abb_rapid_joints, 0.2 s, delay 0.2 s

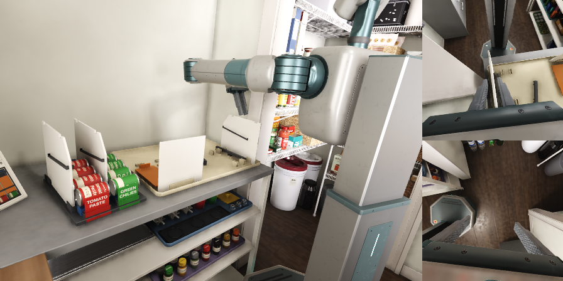R joints 22 110 -53 140 -101 56 -140, 278 -498 142, 0 0 -100, 0 -100 0, 128. L joints 87 26 -82 87 -66 101 83, 553 84 258, -44 -15 -88, -33 95 0, 28. Torso joints 756. Base. Camera -527 752 467, 87 -40 -29, -39 -92 10
T_ROB_R: MoveAbsJ [21.7,110.4,-53.2,139.7,-100.6,56.2,-140.1], vmax, fine, tool0;
T_ROB_R: g_MoveTo 128.0;
T_ROB_L: MoveAbsJ [86.6,26.1,-81.9,86.7,-65.6,100.6,83.4], vmax, fine, tool0;
T_ROB_L: g_MoveTo 27.8;
Set_torso [755.7];
Set_base [0.0,0.0,0.0];

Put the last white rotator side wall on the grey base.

T_ROB_R: MoveAbsJ [21.3,109.5,-53.9,139.4,-102.1,56.0,-139.4], vmax, fine, tool0;
T_ROB_L: MoveAbsJ [85.2,26.2,-82.4,87.1,-66.9,99.4,82.9], vmax, fine, tool0;
Set_torso [763.9];
Set_base [0.0,-0.1,0.0];
